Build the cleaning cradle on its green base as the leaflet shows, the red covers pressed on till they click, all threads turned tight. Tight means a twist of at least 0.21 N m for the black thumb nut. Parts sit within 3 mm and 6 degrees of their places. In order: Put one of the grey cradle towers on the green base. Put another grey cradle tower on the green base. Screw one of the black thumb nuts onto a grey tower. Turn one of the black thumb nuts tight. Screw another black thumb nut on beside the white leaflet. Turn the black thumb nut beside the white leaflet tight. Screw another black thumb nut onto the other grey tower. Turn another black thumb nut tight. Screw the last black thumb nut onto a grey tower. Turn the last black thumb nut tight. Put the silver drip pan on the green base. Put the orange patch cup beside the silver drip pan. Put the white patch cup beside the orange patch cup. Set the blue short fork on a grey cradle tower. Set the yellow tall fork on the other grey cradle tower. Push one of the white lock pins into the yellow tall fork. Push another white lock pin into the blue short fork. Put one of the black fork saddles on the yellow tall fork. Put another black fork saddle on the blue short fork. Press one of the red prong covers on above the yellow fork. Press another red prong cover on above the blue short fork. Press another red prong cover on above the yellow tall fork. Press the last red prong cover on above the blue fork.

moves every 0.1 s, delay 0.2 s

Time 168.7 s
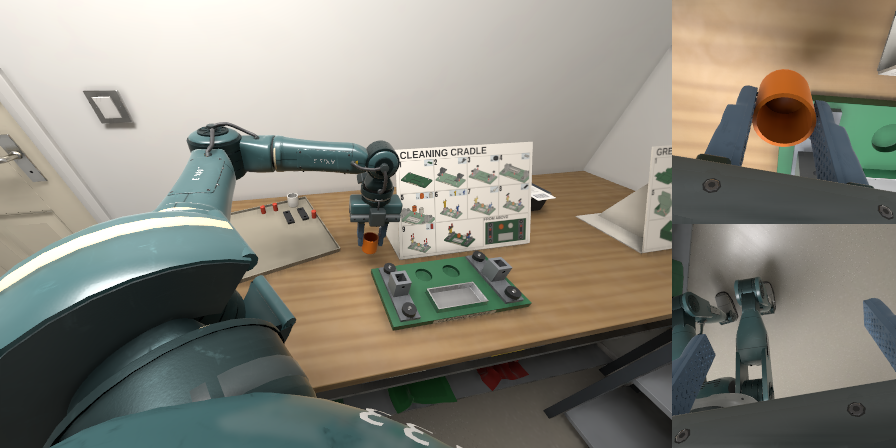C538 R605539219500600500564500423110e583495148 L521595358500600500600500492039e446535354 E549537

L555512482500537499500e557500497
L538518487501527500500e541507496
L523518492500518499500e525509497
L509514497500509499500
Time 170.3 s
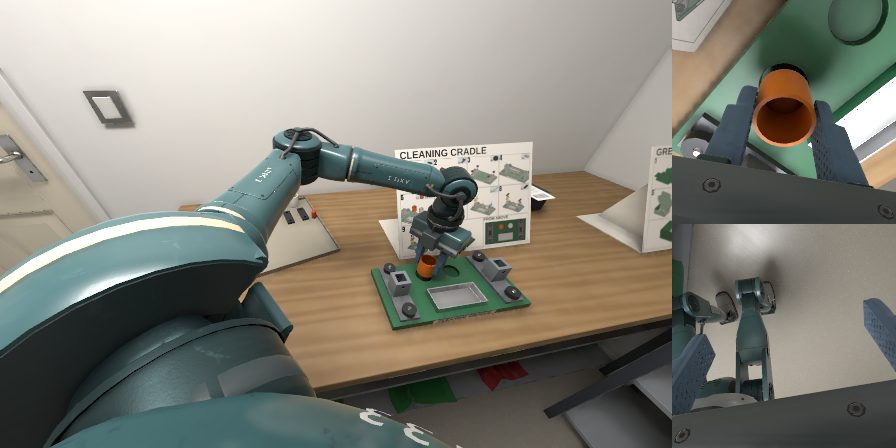C538 R605539219500600500564500423110e583496148 L552603347500600500564500423039e478537354 E549537

L500502500
L500504500
L500505500
L500506500
L500506500
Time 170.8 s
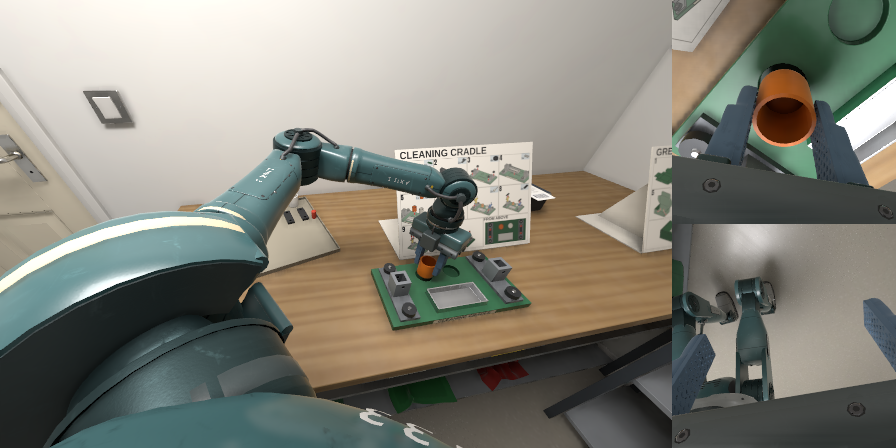C538 R605539219500600500564500423110e583496148 L552604347500600500564500423039e478537354 E549537

L500506501
L500506501
L500506500
L500506499
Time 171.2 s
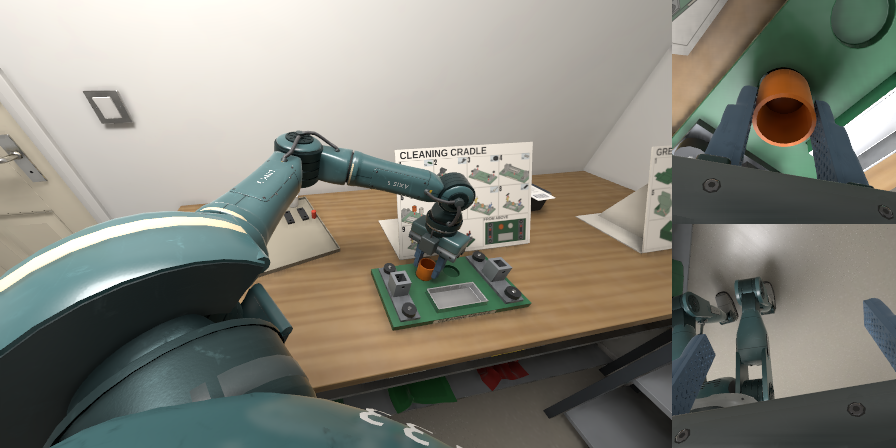C538 R605539219500600500564500423110e583496148 L552606347500600500564500423039e478539354 E549537

L500504500
L500502500
hold
hold
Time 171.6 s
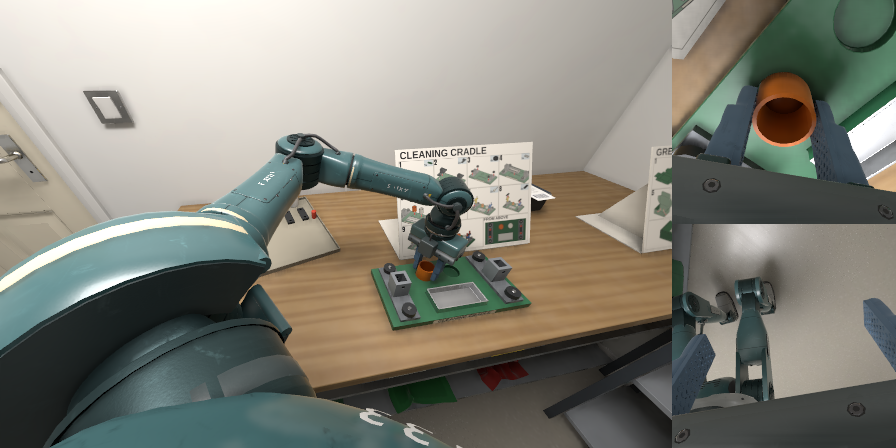C538 R605539219500600500564500423110e583496148 L552608347500600500564500423039e479540354 E549537

L500501500500499500500
L500500499500499500512
hold
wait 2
L500498500
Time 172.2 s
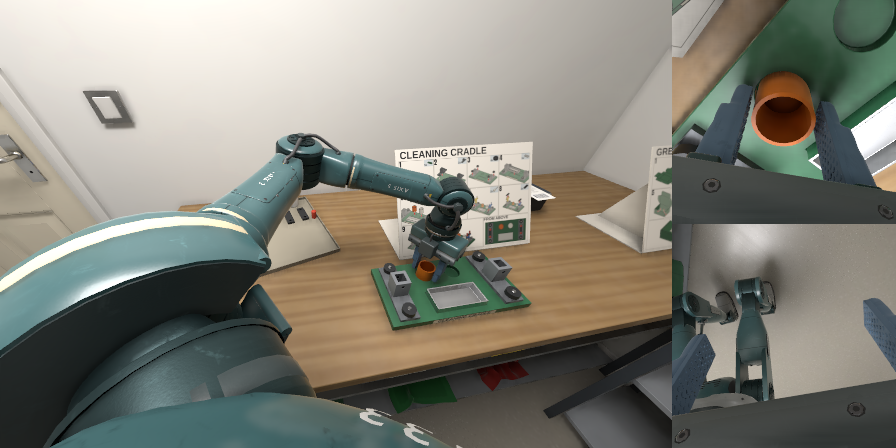C538 R605539219500600500564500423110e583496148 L552608347500600500565500424051e479539354 E549537

L500486501500499500500
L498471502499496500500
L491457508499486501500
L481452517498476502500
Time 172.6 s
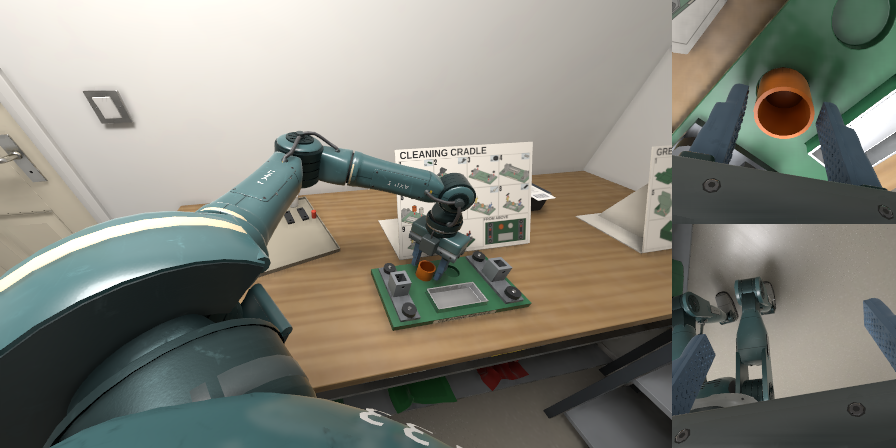C538 R605539219499600500564500423110e583496148 L552605347500600500566500425051e479539354 E549537

L468459528497468503500
L458472537496464503500
L452486542495460502500e458496501
L452494542495458501503
